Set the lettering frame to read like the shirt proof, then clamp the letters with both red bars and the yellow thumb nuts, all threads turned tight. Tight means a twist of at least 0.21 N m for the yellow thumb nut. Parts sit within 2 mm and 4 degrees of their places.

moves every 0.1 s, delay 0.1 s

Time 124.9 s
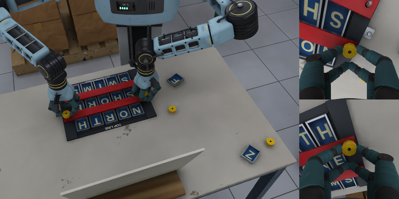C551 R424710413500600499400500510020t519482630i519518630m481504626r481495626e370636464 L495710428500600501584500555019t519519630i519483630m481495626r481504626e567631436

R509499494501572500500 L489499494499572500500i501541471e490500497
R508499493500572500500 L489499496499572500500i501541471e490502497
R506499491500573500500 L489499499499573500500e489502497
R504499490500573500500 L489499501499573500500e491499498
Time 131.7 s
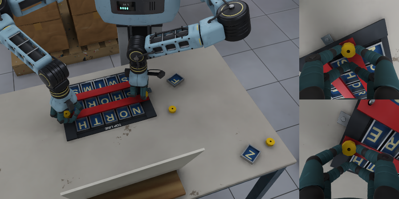C551 R427710404500600500579500561020t519482630i519518630m481505625r481495625e374637458 L489710432501600501476501403020t519516630i519481631m481495626r481505626e561630434

R488499501500575500500t499526487i500462477m500476484r500524484 L505499509499575501500t500476487i501540475m500525482r500475482
R491498502500558500500t500511496i500483493m500489494r500511494 L505499507499558500500t500489496i500519493m500511494r500489494
R495499502500534500500t500499500i500501500m500501500r500499500 L503499505499534500500t500501500i500499500m500499500r500501500
R501499502500496500500t501497500i500502500m500503500r500497500 L498499501500496500500t500503500i500497500m500497500r500503500e499497500
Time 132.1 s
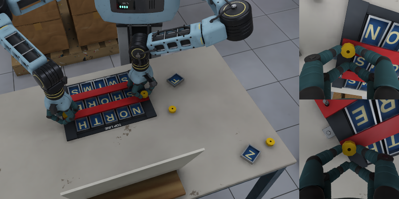C551 R423710404500600500598500481020t518482630i519519630m481505626r481495626e373637459 L491710435500600500412500453020t519516630i519480631m481495626r481505626e563629434

R507499501500461500500t500495500i500504500m500504500r500496500e503500495 L494499498500461501500t500505500i500496500m500496500r500504500e495499499
R511499502500437500500t500493500i500506500m500512502r500488502e506500494 L492499494500437501500t500508500i500494499m500488502r500513502e494502499
R512499503500426500500t500495501i500507500m500514504r500486504e505497493 L493499492500427500500t500506501i500494500m500486504r500515504e493503498
R512499506500424500500i500503500m500513504r500487504e503498494 L495500491500424500500i500495500m500487504r500513504e494504498
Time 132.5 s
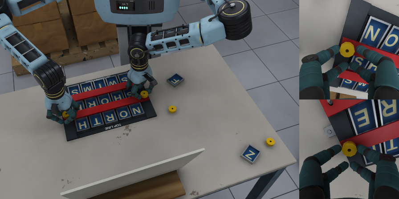C551 R424710404500600500600500507031t519476630i519523631m481511626r481490626e374637459 L490710434500600500427500432032t519522630i519474631m481489627r481511627e562629434

R510499508500423500500m500509503r500491503e502498497 L498500490499423500500i500501500m500491502r500509502e497503499
R509499510500424500500r500494501e501499499 L500500489499423500500m500494501r500505501e501502500
R507499511500424500500m500503501r500496501e499499501 L503500489499424500500i500503500e501503500
R504499512500424500500e498499503 L506500490500424500500e505501501
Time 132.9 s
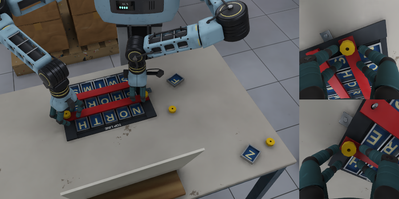C551 R427710406500600500557500582037t519474631i519527631m481524631r481477630e374637458 L488710430500600500507500400038t519526631i519472631m481476630r481524631e560630434

R501499513500423500500m500502500e496499505 L508499491500424500500r500501500e505502501
R498500513500423500500e495499507 L510500493499424500500e509501502
R496500512500423500500m500501500e493500508 L511499495499423500500e509501502
R494499511500424500500e494499508 L512500498499423500500e512498503
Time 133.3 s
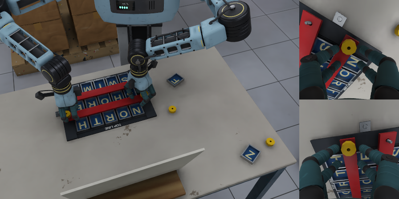C551 R428710410500600500471500596037t519474631i519527631m481526631r481474631e373636460 L490710427501600500582500443036t519526631i519474631m481475631r481525631e562630434

R492499509500424500500e494498509 L513499501500423500500e510499503
R490499506500424500500e494499507 L513500504500424500500e511500503
R489500504500424500500e494498507 L512499506499424500500e510500503
R489500501500423500500 L510500508499424500500e510500503
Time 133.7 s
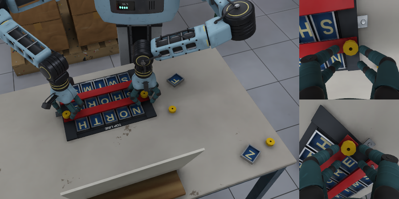C551 R425710413500600500407500537037t519474631i519527631m481526631r481474631e371636463 L494710426501600500596499530036t519526631i519474631m481475631r481526631e566630435

R489499499500423500500 L509499510499424500500e510500503
R490499496500423500500 L506500511500423501500e506501502
R491499494500424500500 L504500512500423501500
R493499492499424500500 L501500513500423500500
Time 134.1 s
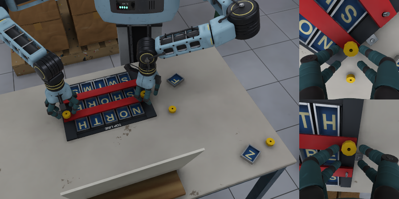C551 R421710412500600500413500450037t519474631i519527631m481526631r481474631e370635465 L497710429501600500537500593036t519526631i519474631m481475631r481526631e569630436

R495499491499424500500t500504500i500497500m500497500r500503500 L499500513500424500500t500497500i500503500m500503500r500497500e500503500
R498499490499423500500t500505500i500496500m500495500r500505500 L496499512499424500500t500495500i500505500m500504500r500496500e497504499
R500499489500425501500t500505500 L494499511499425500500r500496500e494502498
R501499492500443501500t500505500i500496500m500495500r500505500 L495499508500443500500t500498500i500505500m500504500r500496500
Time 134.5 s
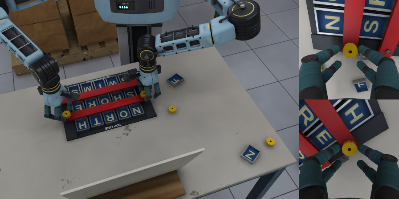C551 R419710409501600500485500401032t519477631i519525631m481524631r481476631e370635465 L497710433500600500450500587031t519523631i519476631m481477631r481524631e569631436

R501499496500468501500i500496500 L497500505500468500500t500498500i500502500m500502500r500498500
R501500499t499500500 Lt500490497i500515496m500514496r500486496
Rt500507498i500491498m500491497r500509497 L500500501t500482493i500527488m500526489r500474489
Rt500515494i500479492m500479491r500521491 Lt500480491i500531484m500529485r500471485
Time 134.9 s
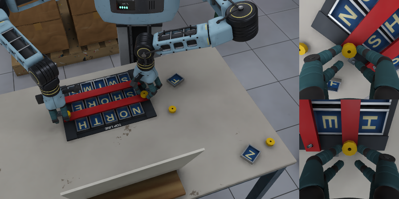C551 R419710407500600500534500406026t519480631i519522631m481519631r481481631e371635463 L495710435501600500415501552024t519519631i519480631m481482630r481518630e568632436

Rt500518492i500475489m500477489r500524489 Lt500484493i500526487m500515492r500485492
R501499503500509500500t500522490i500469484m500476487r500524487 L502499500500509500500t500480490i500532482m500516490r500484490
R500499506500532500500t500529485i500459474m500473481r500526481 L505499497500532500500t500473485i500541473m500525482r500475482
R500499510500555500500t500529484i500458473m500473480r500527480 L507499494500555500500i500542472r500475481
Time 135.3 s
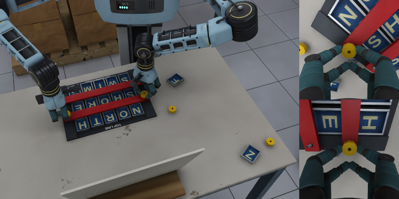C551 R419710407500600500533500405021t519482630i519520630m481506626r481495626e371635463 L495710435501600500416501553021t519518630i519481630m481495625r481505626e568632436

R502499512500570500500t500530483i500457471m500472479r500528478e495500506 L507499491500570501500t500470484i500543470m500527480r500473480e504495502
R504499512500575500500e496499505 L506499489500575500500
R506499511500576500500t500530484r500528479e498499503 L504499488500576500500
R508499510500576500500e500501500 L502499487500576500500
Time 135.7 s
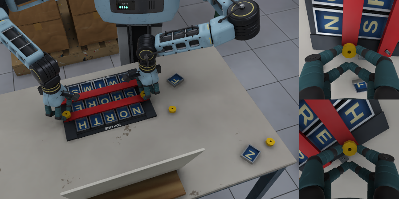C551 R419710410500600500463500407020t519483630i519520630m481505626r481495626e370635465 L497710433500600500471500596020t519518630i519482630m481495625r481505625e569631436

R510499508500576500500e500500499 L499499487500576500500
R511499505500576500500e502500496 L496499487500576500500
R512498503500576499500e503500495 L494499488500576500500
R512499500500576500500 L492499489500576500500
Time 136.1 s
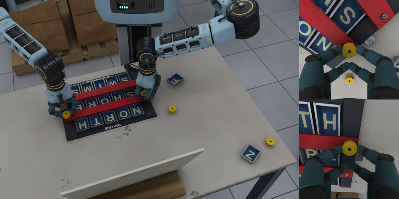C551 R422710413500600500405500470020t519483630i519519630m481505626r481495626e370635464 L497711429500600500556500583020t519518630i519482630m481495625r481505625e568630436

R512499498500577500500 L490499491500576500500
R510499496500577500500 L489499494500576500500
R509499493499577500500 L488499496500576500500e489499497
R507499492499576500500e506500491 L488499499500576501500e488498497
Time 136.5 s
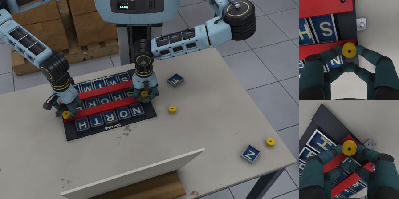C551 R427710412500600500417500555020t519483630i519519630m481505626r481495626e372636461 L494711427501600501600499508020t519518630i519482630m481495625r481505625e565631435

R505499491500576500500e506498490 L488499501499576501500e488499497
R502499490500576499500 L489499504499576501500e491498498
R500499489500577500500 L491499506499576500500
R497499490500577500500 L492498508499576500500
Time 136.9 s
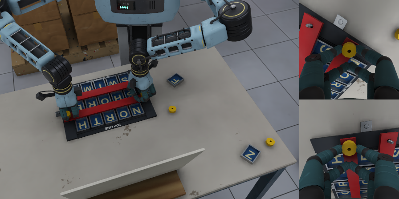C551 R429711408500600500491500600020t519482630i519519630m481505626r481495626e374636459 L490711429500600501569500428020t519518630i519482630m481495625r481505625e562630434

R494498491500577500500 L494498509500577500500
R492498493500576500500 L497499510500577501500e499498500
R491498495500576500500 L500499510500577501500e502497501
R489499497500576500500e498499502 L502499510500577501500t499473485e504495501
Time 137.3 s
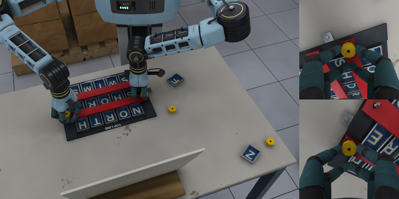C551 R427711405500600500572500569020t519482630i519519630m481505626r481495626e374637458 L489711432501600500487501401020t519516630i519480631m481495625r481505625e561630434

R489498500500577500500e496498505 L505498510500577500500
R490498501500568500500t500519492i500472486m500482489r500518489e496497505 L505498508500568500500t500483492i501530485m500517489r500482489
R493498502500547500500t500503499i500495498m500497498r500503498 L504499506500547500500t500497499i500506498m500503498r500497498
R498498502500516500500t500498500i500502500m500502500r500498500 L501499503500516501500t501502500i500498500m500498500r500502500
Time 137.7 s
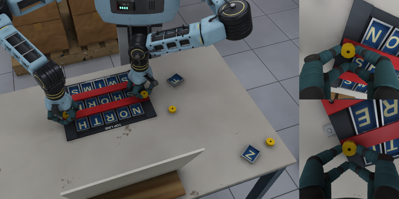C551 R423711403500600500599500489020t519482630i519519630m481505626r481495626e373637459 L491711434501600500416501446020t519516629i519480631m481495625r481505625e562629434

R504499501500478500500t500496500i500503500m500503500r500497500 L496499499499478501500t500504500i500497500m500497500r500504500
R509499502500448500500t500493500i500506500m500510502r500490502 L493499496499448501500t500507501i500495500m500490502r500510502
R512499503500430501500t500493500i500507500m500513503r500486503 L492499493499431500500t500507501i500495500m500487504r500513504e493504498
R512500504500425501500t500497501i500503501m500514504r500486504e505497492 L494500491500425500500i500496500m500486504r500513504e493504498
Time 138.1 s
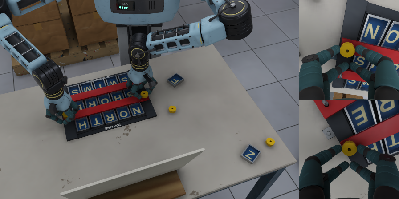C551 R423710404500600500600500496029t519478631i519523630m481510626r481491627e373637459 L490710434500600500420500440029t519520630i519475631m481491626r481510626e562629434

R512500506500424500500t500499500m500510503r500489503 L496500490500424500500i500498500m500489503r500510503e497501499
R510499509500424500500m500507502r500493502 L499500489500424500500i500502500m500493502r500507502e497503499
R508499511500423500500 L502499489499424500500i500502500m500496501e501502500
R505499513500423500500m500503501 L505499490499424500500t499501501r500503501e504500501
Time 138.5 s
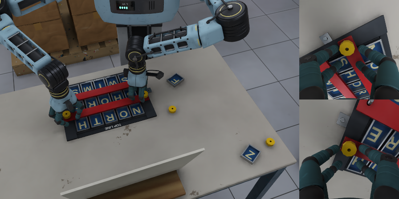C551 R427710405500600500566500575036t519474631i519526631m481523630r481477631e374637458 L488711431500600500496500400037t519525631i519472631m481477630r481523630e560630434

R502500513500423500500 L507500491499423500500m500498500e505501501
R500499513500424500500r500499500 L509499492499423500500e508500502
R498498512500424500500 L511499494499423500500e509501502
R495499512500424500500 L512500497500424500500e512500503
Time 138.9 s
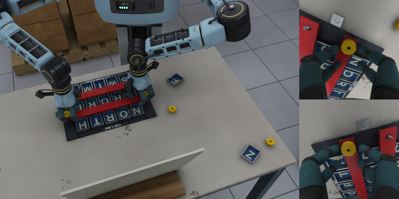C551 R428710409500600500482500598036t519474631i519526631m481526631r481475631e373636459 L490710427501600500576499435036t518526631i519474631m481474631r481525631e562630434

R493499510500424500500 L512499499500424501500e512500503
R491500508500423500500 L513500502500424500500e511500503
R489500505500423500500 L512500504499424500500e511500503
R489499503500423500500 L512500507499423500500e509500503
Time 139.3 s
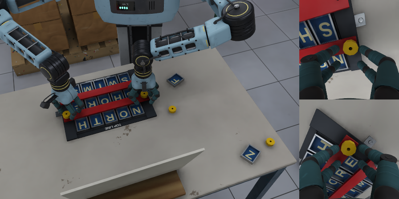C551 R426710412500600500412500547036t519474631i519526631m481526631r481474631e371636462 L494710426500600500598500518036t518526632i519474631m481474631r481526631e565630435

R489499500500424500500 L509500509499423500500e510501503
R489499498499424500500 L507499511500423500500e507501502
R490499495499424500500 L505499512500424500500e507502502
R492499493500423501500 L503499513500424500500e503501501
